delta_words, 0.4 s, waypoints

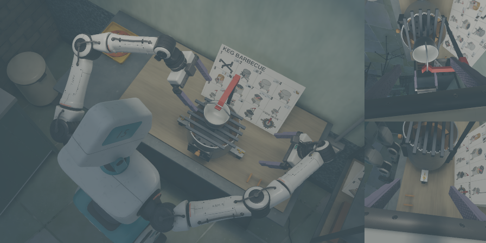R 405 1405 473, -49 82 30, 53 0 85, 128. L 111 1226 631, 52 83 -22, 41 -1 91, 128. Base. Camera 1683, 3 92 39, 100 -3 0

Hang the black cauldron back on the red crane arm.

R down 1 L left 1 up 1 away 1 tipaway 0
